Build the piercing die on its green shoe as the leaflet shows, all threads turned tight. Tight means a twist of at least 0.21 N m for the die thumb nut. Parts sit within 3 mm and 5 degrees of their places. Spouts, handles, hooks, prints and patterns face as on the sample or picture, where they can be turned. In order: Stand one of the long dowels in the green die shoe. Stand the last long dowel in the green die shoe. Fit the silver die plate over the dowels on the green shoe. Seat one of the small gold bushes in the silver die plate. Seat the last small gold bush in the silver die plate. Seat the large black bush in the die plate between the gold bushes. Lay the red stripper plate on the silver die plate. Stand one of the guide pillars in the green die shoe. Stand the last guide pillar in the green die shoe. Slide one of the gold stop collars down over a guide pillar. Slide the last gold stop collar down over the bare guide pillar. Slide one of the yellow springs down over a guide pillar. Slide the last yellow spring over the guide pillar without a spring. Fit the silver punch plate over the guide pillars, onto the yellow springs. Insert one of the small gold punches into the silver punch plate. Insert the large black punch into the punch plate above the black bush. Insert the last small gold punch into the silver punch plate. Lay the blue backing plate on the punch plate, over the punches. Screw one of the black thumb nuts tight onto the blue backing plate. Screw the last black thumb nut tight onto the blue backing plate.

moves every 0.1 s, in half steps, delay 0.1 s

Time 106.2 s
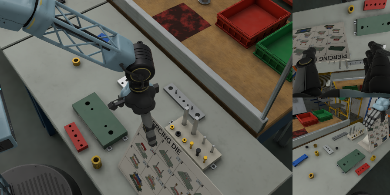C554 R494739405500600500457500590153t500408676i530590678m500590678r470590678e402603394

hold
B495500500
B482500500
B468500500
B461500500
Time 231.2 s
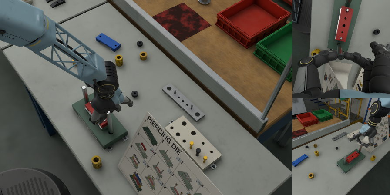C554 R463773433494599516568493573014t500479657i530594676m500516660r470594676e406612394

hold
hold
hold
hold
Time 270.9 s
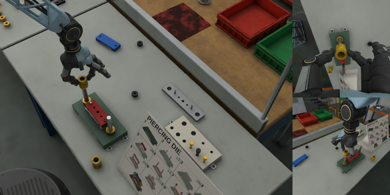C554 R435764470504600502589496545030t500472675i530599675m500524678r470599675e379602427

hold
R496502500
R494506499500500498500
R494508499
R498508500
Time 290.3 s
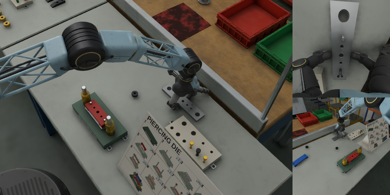C554 R542814477501600501577499563049t500463658i530622660m500535661r470625657e453684435

Rt500515497i500498502m500475490r500495505
Rt500522493i500494504m500466483r500491507
Ri500492506r500491507
Rt500522489i500493505m500466480r500492506
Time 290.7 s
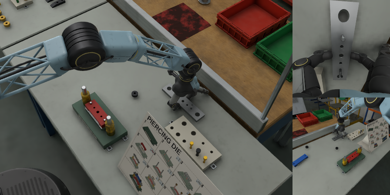C554 R542814477501600501577499563045t500465658i530618663m500533661r470619662e453684435

Ri500494504m500466481r500492505
Ri500495504r500492505
Rt500522490i500495504r500492505
Rr500492505
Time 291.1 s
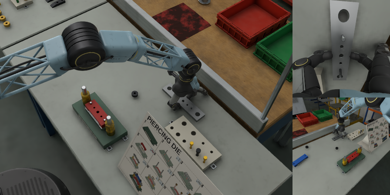C554 R543814477502600502577497563045t500465658i530613667m500533661r470613666e453684434

hold
hold
R494486498498500504500
R486468497
R459448489r500492505e483434485
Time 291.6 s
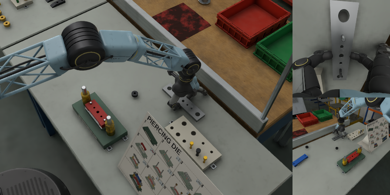C554 R542814477502600502577497563045t500465658i530613667m500533661r470611667e452683434

R431434480i500497502r500492505
R410428474r500492504
R402422474500502500500r500492504
R398426473
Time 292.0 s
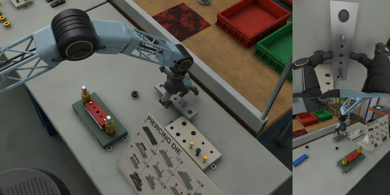C554 R531805474502600501577498563045t500465658i530608670m500533661r470601673e447666431

R396428469r500496502
R394436469500502502500
R396438471
R396436471
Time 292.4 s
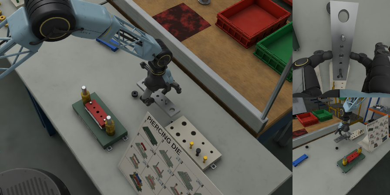C554 R510793468502600502578497562045t500465658i530608670m500533661r470595676e435644427

R396436471500502502500
R396438469
R394442469500502502500
R394444469
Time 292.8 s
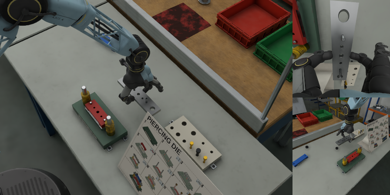C554 R489782462503600502579497561045t500465658i530608670m500533661r470595676e421627423

R392448471500502502500
R392452471
R390460471500502502500
R400474472
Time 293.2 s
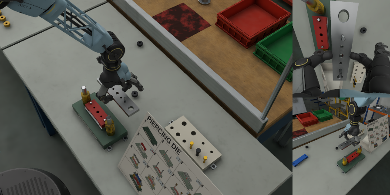C554 R468773456503600502580496560045t500465658i530608670m500533661r470595676e405613419

R414492475
R445508483500500502500
R471518492
R490514497
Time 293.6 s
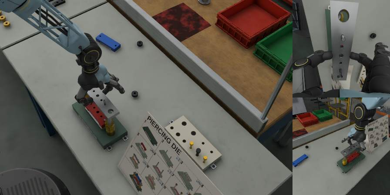C554 R451772451503600502580496560045t500465658i530608670m500533661r470595676e394607417

R496506498
hold
hold
hold
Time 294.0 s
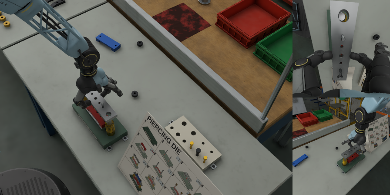C554 R449775451502600502580497560045t500465658i530608670m500533661r470595676e396608417

hold
R500492500
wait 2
R496496500
R494500499
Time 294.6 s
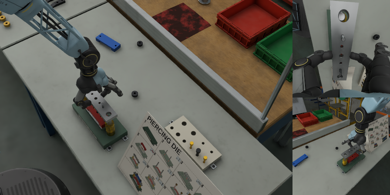C554 R450775451502600502580497560045t500465658i530608670m500533661r470595676e396608417

R496502498502498500500
R498502498
R500502498
R498502500
